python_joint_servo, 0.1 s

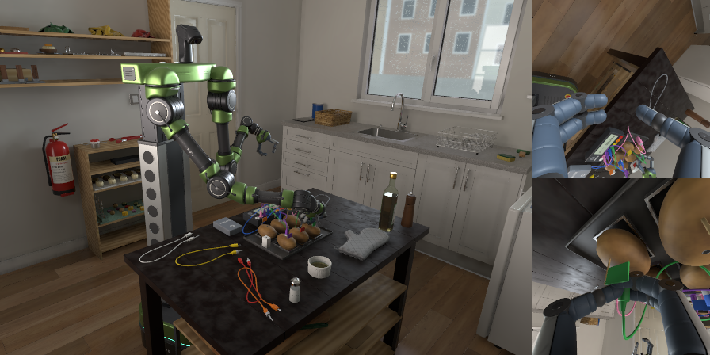R joints -14 32 58 54 -59 155, 641 82 834, -24 58 -78, -82 -55 -15, 0, tips 0 -6 126, 12 -4 127, -12 13 131. L joints 94 0 132 65 -102 136, 214 563 985, 41 2 -91, 88 25 40, 35, tips 0 26 129, 12 -25 130, -12 -25 130. Torso joints 594. Base. Camera 1040 -1378 1549, -38 87 -32, 91 41 2
right.servo_j([-0.236, 0.557, 1.008, 0.947, -1.021, 2.708])
right.gripper.move(0.000)
right.move_thumb(0.000, -0.006, 0.126)
right.move_index(0.012, -0.004, 0.127)
right.move_middle(-0.012, 0.013, 0.131)
left.servo_j([1.636, 0.000, 2.299, 1.140, -1.774, 2.380])
left.gripper.move(0.035)
left.move_thumb(0.000, 0.026, 0.129)
left.move_index(0.012, -0.025, 0.130)
left.move_middle(-0.012, -0.025, 0.130)
torso.move(0.594)
base.move(0.000, 0.000, 0.000)

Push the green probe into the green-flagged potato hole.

right.servo_j([-0.237, 0.568, 0.946, 0.968, -0.994, 2.662])
right.move_thumb(0.000, 0.011, 0.113)
right.move_index(0.012, -0.013, 0.120)
right.move_middle(-0.012, -0.007, 0.119)
left.servo_j([1.631, 0.001, 2.300, 1.137, -1.771, 2.382])
left.move_thumb(0.000, 0.026, 0.130)
left.move_middle(-0.012, -0.026, 0.130)
